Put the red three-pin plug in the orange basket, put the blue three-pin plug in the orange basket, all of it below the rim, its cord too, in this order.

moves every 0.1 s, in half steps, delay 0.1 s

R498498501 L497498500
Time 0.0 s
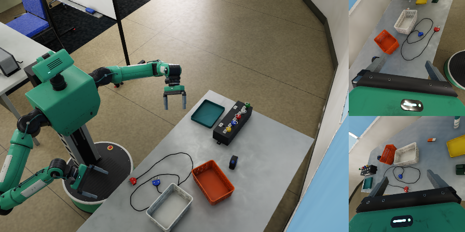C549 R395812416580560491458543420110e272823402 L483807530502567425414539533110e452825640

L487506490501502502500
L472520474504506505493
L453534451508512506500
L435548432513516510491
L426556422516518510500
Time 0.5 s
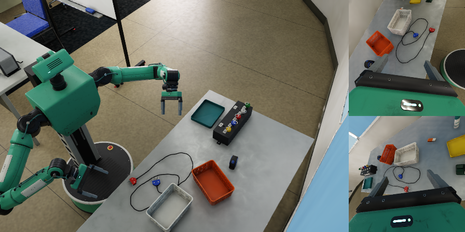C549 R395812416580560491458543420110e272823402 L476813522494570429415534540098e454827635

L423560419515518508495
R496498501 L420560418515518508500
L419560420516518507494
L420560418518518506500e507534394
L423560419517518504495e500532392
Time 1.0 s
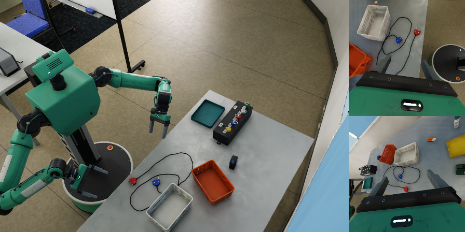C549 R395812416580560491458543420110e272822402 L455831499477579443422519559087e459836611

L423560419517516501500e494526395
L421560420517516501495e489522394
L423560419516516500500e485520392
L423560419516516497495
L426556422516514497500
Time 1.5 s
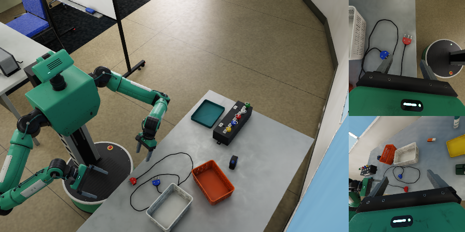C549 R395812416580560491458543420110e272822402 L433849475468587462432507573072e457843581

L429554426513514497500
L442544441510512497500
L459532458507508496500
L478516477503504497500
L492504494
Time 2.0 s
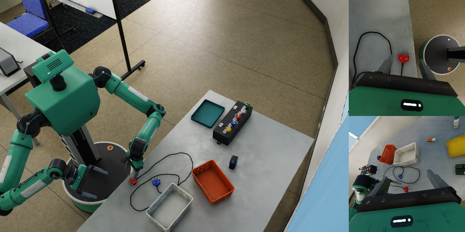C549 R395812415580560491458543420110e272823402 L418861458467591476441499581072e450844558

hold
hold
hold
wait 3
L500498506
hold
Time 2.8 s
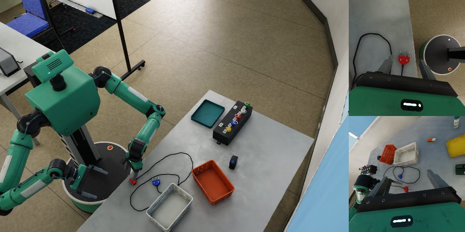C549 R395812416580560491458543420110e272823402 L417861458467591476441500581072e450845556

hold
L500500500
L503520500500498500500
L504542502
L504554502500496500500e486528512
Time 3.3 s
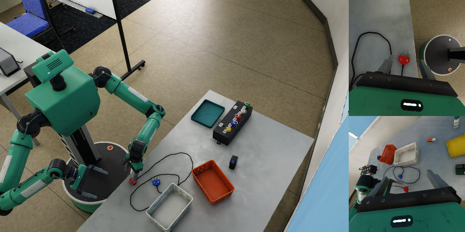C549 R395812416580560491458543420110e272823402 L418865458467591476440500580072e450845557

L503554500e483528511
R500498503 L500548500e487522509
L500540500
L497534500
L497530500500498500460
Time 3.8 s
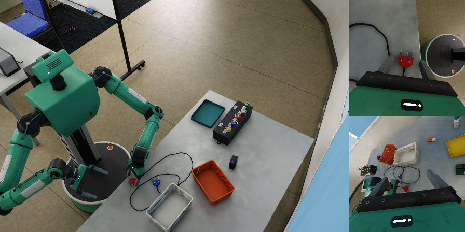C549 R395812416580560491458543420110e272822402 L418878457468591475439500579072e446851560

L498518501499498498460
L497508505500500500460
L501508502500500500460
L501504502500500500490
L504480502500500500490
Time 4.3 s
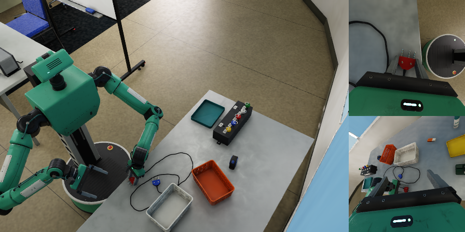C549 R395812416580560491458543420110e272822402 L418881457468591475438500579045e446853561

L508450504500500500490
L515418508497502497500
L522400513493506495500
L536392517486512493500e528460505
L548394520479516491500
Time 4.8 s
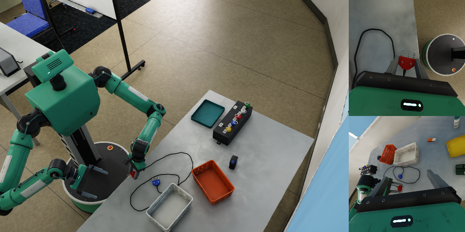C549 R395812416580560491458543420110e272822402 L422862459469591472441505581044e450846560

L555396521474518485500
L559396523472520479500
L560396525472522474500
L563398525474522470500
L565400524477520467500
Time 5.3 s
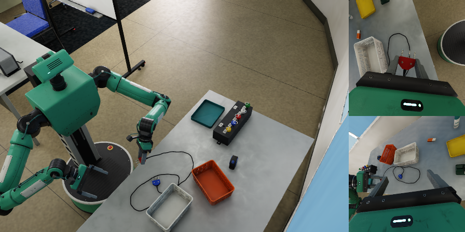C549 R395812416580560491458543420110e272822402 L438833465480587455461535585044e459833568

L565398524477518464500e521452522
L562398523482518460500
L563398525487518456500
L563398525490516454500
L563398525494516453500
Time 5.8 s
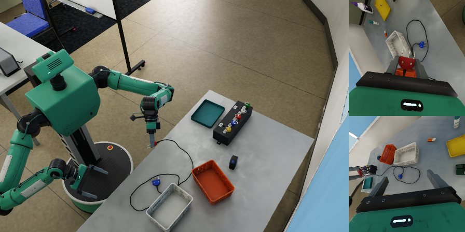C549 R395812416580560491458543420110e272822402 L456805471502582442495558581044e466818575

L563398525500514450500
L562398523504514449500
L563396525508512448500
L563396525513510450500
L559394520512506456500e498430494
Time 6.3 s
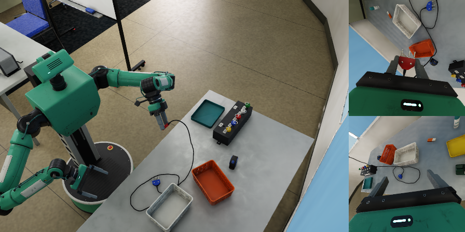C549 R395812416580560491458543420110e272822402 L474777477532575443533548581044e469797578

L555392516509504458500e494434487
L549390511503498463500
L545386506495494470500
L541382502486492475500
L536380499476490478500
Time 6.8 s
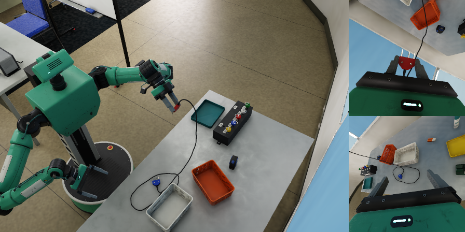C549 R395812416580560491458543420110e272822402 L489747480556563446546531583044e467778576

L532382494472490482500
L532382494470490483500e486466478
L530380493467490483500
L530380493466492484500
L530380493467494483500
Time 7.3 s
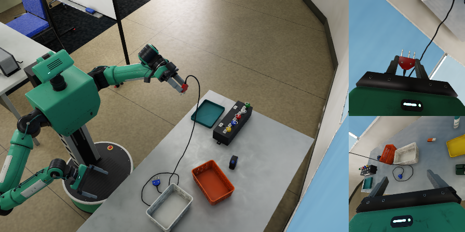C549 R395812416580560491458543420110e272823402 L499714478570537439544546577044e463766572

L532380494467494483500
L532380494466494484500
L530380495466494484500e475462464
L529380494467496483500e471460459
L530380493467498483500e464454460
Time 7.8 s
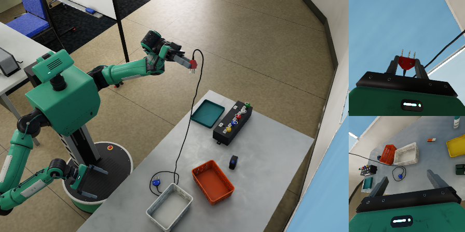C549 R395812416580560491458543420110e272823402 L508681476576507436548561564044e457754565

L529384494469498485500e455450459
L526392496470498486500
L519416497476500487500
L513442500482500491500
L508470501490500495500
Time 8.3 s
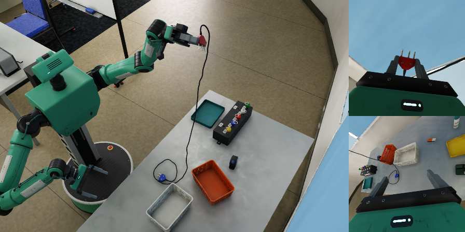C549 R395812416580560491458543420110e272822402 L515654474576482438555568548044e445739555

hold
hold
L500500506
hold
hold
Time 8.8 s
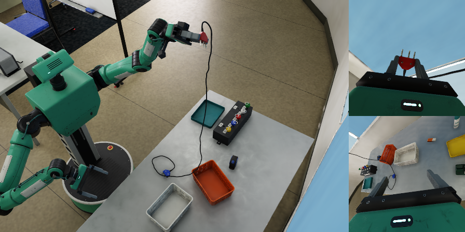C549 R395812416580560491458543420110e272822402 L516651473576479439556569546044e442737554

L497498505
L495500507
L497500505
hold
hold
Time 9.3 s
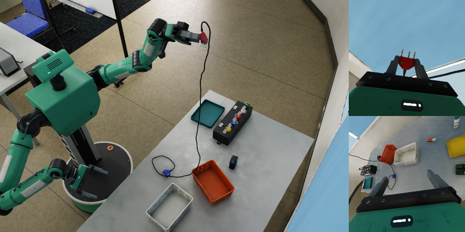C549 R395812416580560491458543420110e272822402 L516652474576479439556569546044e443737554

hold
hold
hold
hold
hold
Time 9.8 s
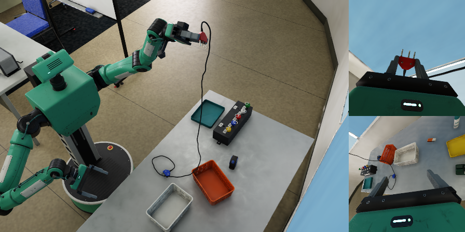C549 R395812416580560491458543420110e272822402 L516651474576479439556569546044e443737554

hold
hold
hold
hold
hold
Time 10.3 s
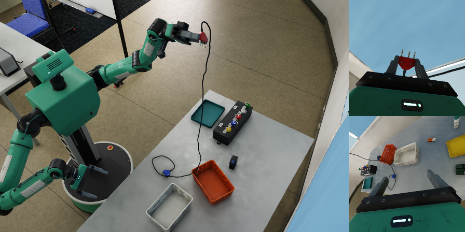C549 R395812416580560491458543420110e272822402 L516651474576479439556569546044e443737554

hold
hold
hold
hold
hold
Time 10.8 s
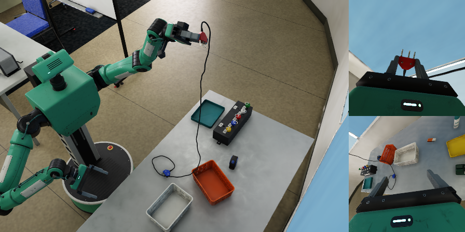C549 R395812416580560491458543420110e272822402 L516651474576479439556569546044e443737554

hold
hold
hold
L501506507504498502500
L508516509511496504500
L517532514521496503500
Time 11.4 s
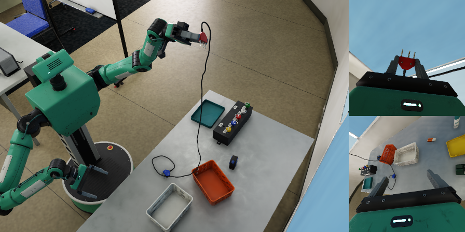C549 R395812416580560491458543420110e272822402 L516652474577481439555568548044e443737554

L524550519534494503500
L536570524545492501500
L542584525555492500500
L541592520560496499500
L535592510557502499500
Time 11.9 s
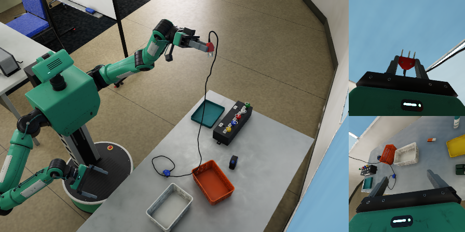C549 R395812416580560491458543420110e272822402 L524668478581503441550547572044e446739558

L521586488548506498500
L504578465537510497500
L484566438524514498500e502526462
L470554418511514501500
L457550403500514506500
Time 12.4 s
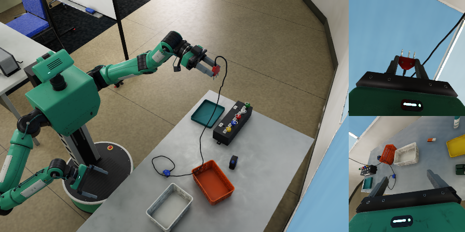C549 R395812416580560491458543420110e272822402 L529691471577526441557514581044e448744555

L450552401492512512500
L449560409484506527500
L448572421478498542500
L450584435474488556500
L452594444470482567500
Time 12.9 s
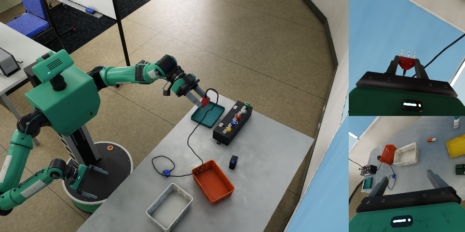C549 R395812416580560491458543420110e272822402 L516708444567534434557534575044e445751542

L455598447470476570500e484538450
L458596444469474566500
L461586433470478552500
L465576425470484536500
L468562409467494517500
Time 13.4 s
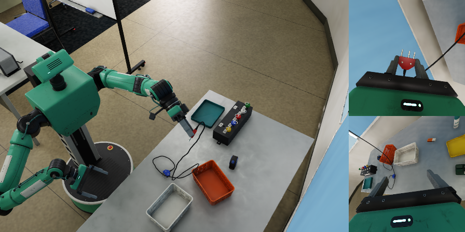C549 R395812415580560491458543420110e272822402 L504734426554551434508575565044e442761531

L474552399465502499500
L482546405467506483500
L491546421475510474500
L503550458494510474500
L519558494510506478500
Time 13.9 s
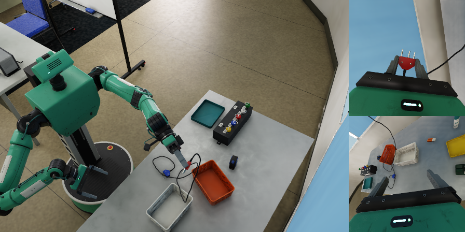C549 R395812415580560491458543420110e272822402 L498750400554530421511590541044e439776521

L545564525523506475500
L568568542532506470500e517528514
L581568555534504469500
L579564556534504469500
L567552554532504476500
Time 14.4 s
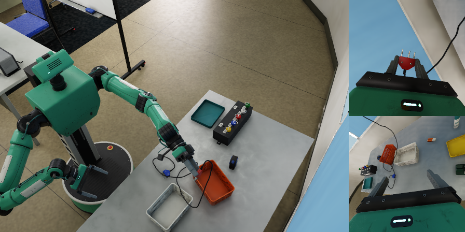C549 R395812416580560491458543420110e272822402 L512769405557533425535573559044e445785525

L549540548525502484500
L530526535518500490500
L518516524512500495500
L506506513
hold
